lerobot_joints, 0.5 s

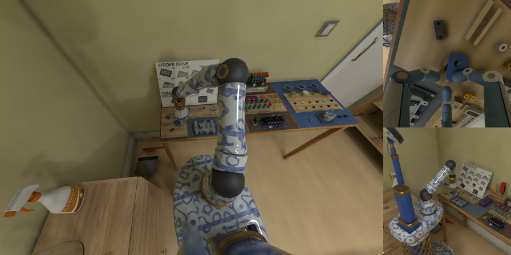R joints 22 49 41 105 -45 45 53, 512 73 13, -1 0 -100, 99 -16 -1, 25, tips 0 -23 130, 17 9 130, -17 9 129. Torso joints 527. Base. Head -14 57. Camera 7 134 728, 52 -13 -84, -25 -97 0
{"j1.pos": 21.7, "j2.pos": 48.9, "j3.pos": 41.3, "j4.pos": 104.9, "j5.pos": -45.1, "j6.pos": 44.7, "j7.pos": 53.0, "grip.pos": 18, "thumb_x.pos": 0.0, "thumb_y.pos": -23.1, "thumb_z.pos": 130.5, "index_x.pos": 17.4, "index_y.pos": 9.5, "index_z.pos": 129.6, "middle_x.pos": -16.7, "middle_y.pos": 9.1, "middle_z.pos": 129.3, "t1.pos": 527.1, "forward.pos": 0.0, "left.pos": 0.0, "turn_left.pos": 0.0, "pan.pos": -14.4, "tilt.pos": 57.4}

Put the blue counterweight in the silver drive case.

{"j1.pos": 21.3, "j2.pos": 48.9, "j3.pos": 40.6, "j4.pos": 105.4, "j5.pos": -45.8, "j6.pos": 43.7, "j7.pos": 53.6, "grip.pos": 11, "thumb_x.pos": 0.0, "thumb_y.pos": -16.0, "thumb_z.pos": 132.2, "index_x.pos": 13.0, "index_y.pos": 7.6, "index_z.pos": 132.3, "middle_x.pos": -12.4, "middle_y.pos": 7.2, "middle_z.pos": 132.3, "t1.pos": 527.1, "forward.pos": 0.0, "left.pos": 0.0, "turn_left.pos": 0.0, "pan.pos": -14.5, "tilt.pos": 57.3}
